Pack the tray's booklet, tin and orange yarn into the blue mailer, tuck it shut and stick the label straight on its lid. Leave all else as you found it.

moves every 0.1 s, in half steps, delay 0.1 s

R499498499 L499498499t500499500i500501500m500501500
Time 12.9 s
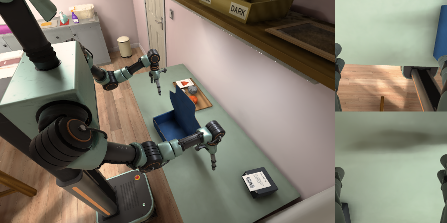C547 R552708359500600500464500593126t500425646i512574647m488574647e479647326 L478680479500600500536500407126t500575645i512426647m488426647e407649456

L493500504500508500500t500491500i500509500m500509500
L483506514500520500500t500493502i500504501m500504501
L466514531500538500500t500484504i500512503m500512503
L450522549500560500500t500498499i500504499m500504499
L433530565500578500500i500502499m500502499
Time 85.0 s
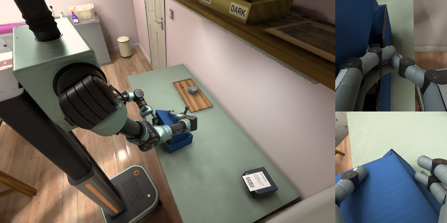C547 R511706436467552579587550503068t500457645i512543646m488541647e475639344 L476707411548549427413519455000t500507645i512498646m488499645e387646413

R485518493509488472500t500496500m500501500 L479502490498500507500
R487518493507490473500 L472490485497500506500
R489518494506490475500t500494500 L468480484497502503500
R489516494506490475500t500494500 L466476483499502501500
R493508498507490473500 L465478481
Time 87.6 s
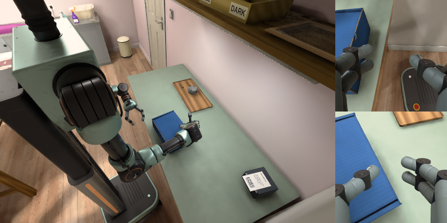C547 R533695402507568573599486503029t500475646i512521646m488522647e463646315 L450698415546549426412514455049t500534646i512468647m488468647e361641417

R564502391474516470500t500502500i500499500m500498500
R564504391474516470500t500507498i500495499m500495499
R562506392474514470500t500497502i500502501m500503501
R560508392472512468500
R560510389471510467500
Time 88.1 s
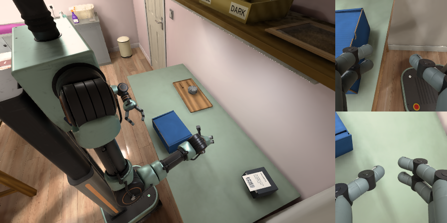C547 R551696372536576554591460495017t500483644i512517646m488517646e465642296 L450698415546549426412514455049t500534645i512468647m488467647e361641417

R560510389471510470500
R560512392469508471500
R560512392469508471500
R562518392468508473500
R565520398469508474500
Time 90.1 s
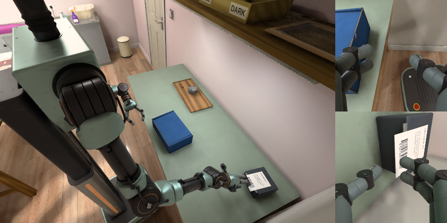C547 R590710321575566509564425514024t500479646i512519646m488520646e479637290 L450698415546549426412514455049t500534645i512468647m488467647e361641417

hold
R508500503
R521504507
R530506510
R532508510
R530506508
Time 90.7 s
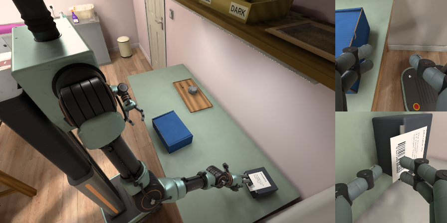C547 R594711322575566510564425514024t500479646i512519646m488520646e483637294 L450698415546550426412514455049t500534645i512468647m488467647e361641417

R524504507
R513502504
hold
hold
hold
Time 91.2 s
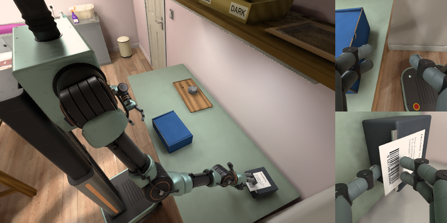C547 R600713324575566509564425514024t500479646i512519646m488520646e488637299 L450698415546549426412514455049t500534645i512468647m488467647e361641417

Rt500505500i500496500m500496500
Rt500506500i500495500m500495500
Rt500506500
Rt500506500i500495500m500495500
Rt500506500i500495500m500495500
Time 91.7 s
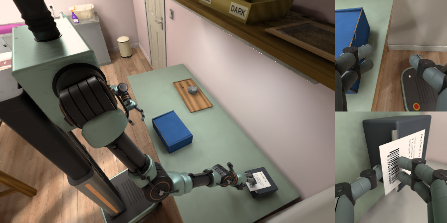C547 R599713324575566509564425514014t500484646i512515647m488516647e488637299 L450698415546549426412514455049t500534645i512468647m488467647e361641417

Rt500506500i500495500m500495500
Rt500506500i500495500m500495500
Rt500506500i500499500m500495500
Rt500502499i500499499m500499499
Rt500504497i500496498m500497498
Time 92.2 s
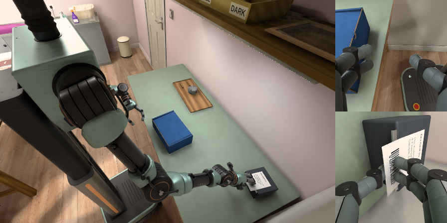C547 R599713324575566510564425514002t500491646i512511647m488510647e488637299 L450698415546549426412514455049t500534645i512468647m488467647e361641417

Rt500506496i500493497m500495497
Rt500508496i500491497m500493497
hold
hold
hold
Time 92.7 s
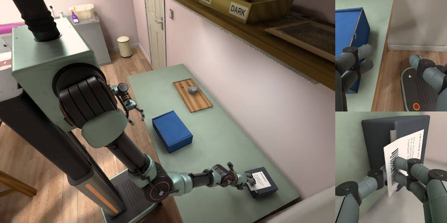C547 R600713324575565510564424514000t500494645i512511646m488510646e488637299 L450698415546549426412514455049t500534645i512468647m488467647e361641417

R499486499500500503500t500506498m500493498
R500472500499500504500
R500462500497500506500t500505498
R500456500498500507500i500493497m500493497
R500444500500500506500t500505498 L497498500
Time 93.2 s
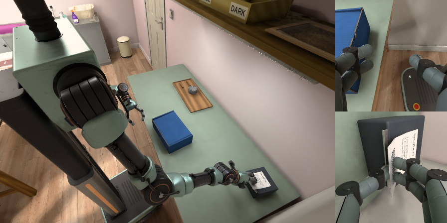C547 R600709324573567509566426515000t500495644i512509646m488509646e488636296 L450698415546549426412514455049t500534645i512468647m488467647e361641417

R499436501500500506500
R496428501499500504500
R486428505499498504500
R460436516499496501500
R435454527501496499500
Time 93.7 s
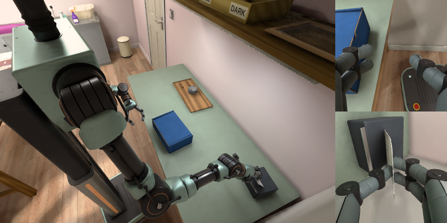C547 R599692325570571509569430516000t500495644i512508646m488508646e487633287 L450698415546549426412514455049t500534645i512468647m488467647e361641417

R413472537501494496500
R405484542501492496500
R402492545501492496500
R402494545501492496500
R399496545501492496500
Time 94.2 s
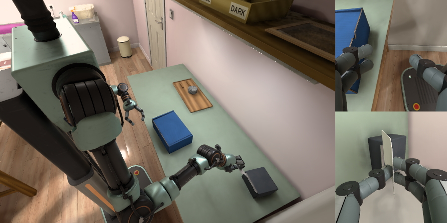C547 R577685334571569513567428519000t500495644i512508646m488508646e473634280 L450698415546549426412514455049t500534645i512468647m488467647e361641417

R399498545501492496500
R400500544501492496500
R399502545501492496500
R400502544501492496500
R409502541501492496500
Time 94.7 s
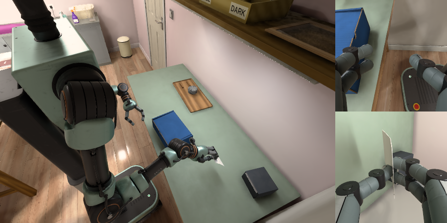C547 R551685347572566519562425523000t500495644i512508646m488508646e447639286 L450698415546549426412514455049t500534645i512468647m488467647e361641417

R425502534501492496500
R449502522
R474502511
hold
R501500499
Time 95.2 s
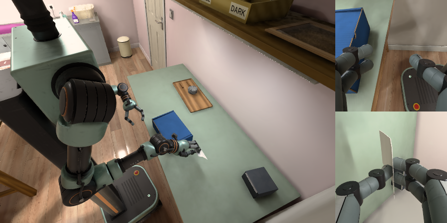C547 R534685354573564523559423525000t500495644i512508646m488508646e426637297 L450698415546549426412514455049t500534645i512468647m488467647e361641417

hold
hold
hold
B500503501
B499513503
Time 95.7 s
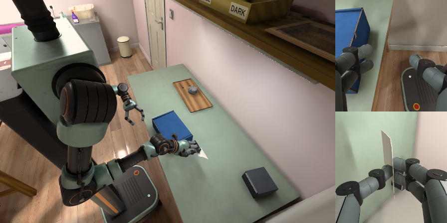C547 R534685354573564523559423525000t500495644i512508646m488508646e426637297 L450698415546549426412514455049t500534645i512468647m488467647e361641417

B499527506
B498540509
B497551512
B496558514
B496563515
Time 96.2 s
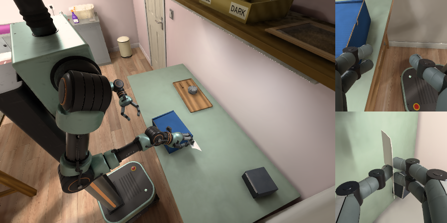C547 R525686370572564525559424526000t500495644i512508646m488508646e418637310 L439698428548550427413514452049t500534645i512468647m488467647e350641429

Rt500504499m500493497 B497562515
B497558514
B497551512
B497541510
B498531508
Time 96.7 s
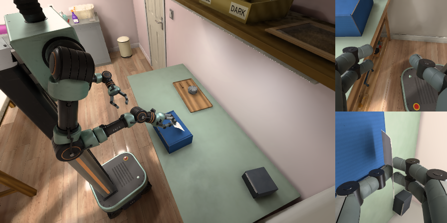C547 R504685402571564528557423530000t500495645i512508646m488508646e401637335 L415698456552549430416514448049t500534645i512468647m488467647e327641451

B499516504
hold
R506502492501498501500
hold
hold
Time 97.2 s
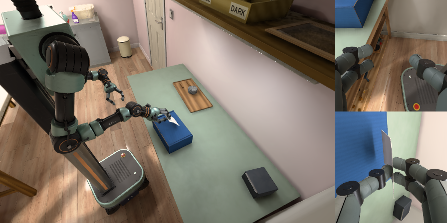C547 R498685409571564530557424531000t500495645i512508646m488508646e397637341 L409698462553549431417514447049t500534645i512468647m488467647e320641456

hold
hold
hold
hold
hold
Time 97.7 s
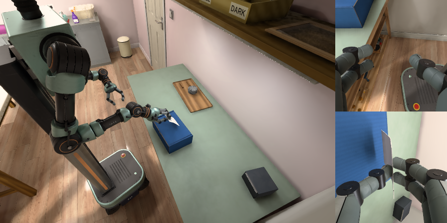C547 R498685410570564530557424531000t500495645i512508646m488508646e396637341 L409698462553549431417514447049t500534645i512468647m488467647e320641456

R507512502500500497500
R511524509503500494500
R511526511503500494500
R508524506501500496500
R500522500
